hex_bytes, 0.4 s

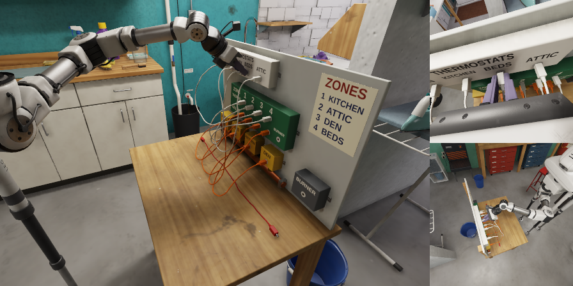R 99 211 846, 67 67 32, 43 1 -90, 13. Base. Camera 585, 0 52 85, 100 0 0

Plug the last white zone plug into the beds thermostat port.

81A7FF82D800800800FFF800800800
